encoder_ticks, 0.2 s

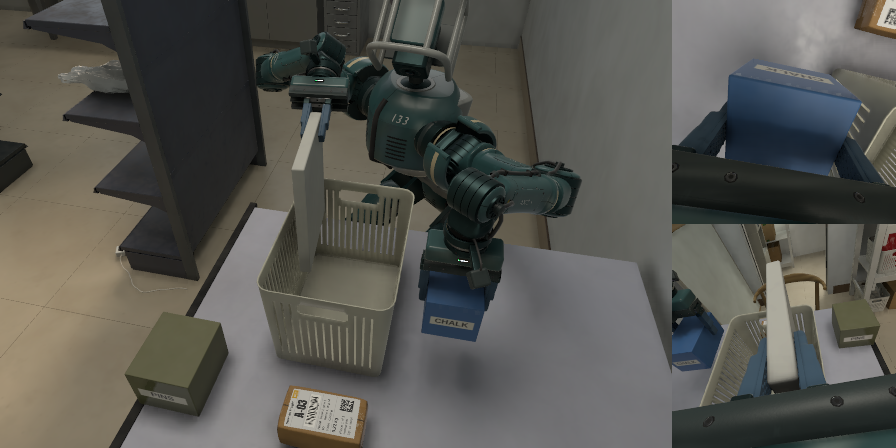R joints 111 -1 -63 85 -115 65 44, 450 208 1094, 59 72 -36, 77 -63 0, 22. L joints 152 67 -130 66 101 -115 38, 393 559 946, 1 1 -100, 70 -72 -1, 89. Torso joints 131. Camera 827 904 1567, -39 -64 -66, -85 53 -1
3313,2038,1336,3010,734,2790,2546,22,3774,2805,570,2796,3201,737,2478,89,131

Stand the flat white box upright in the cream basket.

3251,2063,1287,3105,653,2775,2629,11,3856,2714,467,2765,3300,736,2483,83,131
